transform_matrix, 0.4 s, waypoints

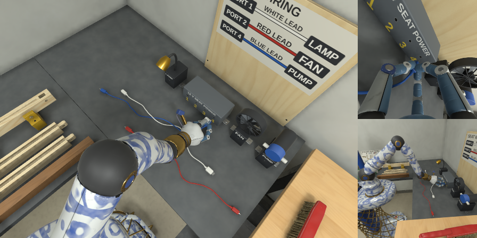R 700 91 55, 89 -1 -45, 21 -88 43, 3, tips 0 -13 145, 2 1 140, -12 7 145. Base. Camera 340 -65 826, 34 29 -90, 71 -70 4
matrix: 0.395 0.210 0.895 0.700 0.480 -0.877 -0.006 0.091 0.783 0.432 -0.447 0.055; gripper: 0.003; thumb: 0.000 -0.013 0.145; index: 0.002 0.001 0.140; middle: -0.012 0.007 0.145
base: 0.000 0.000 0.000

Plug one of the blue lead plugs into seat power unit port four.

matrix: 0.405 0.208 0.890 0.714 0.479 -0.878 -0.013 0.091 0.779 0.431 -0.455 0.056; gripper: 0.006; thumb: -0.001 0.010 0.130; index: -0.001 0.000 0.139; middle: 0.011 -0.018 0.121
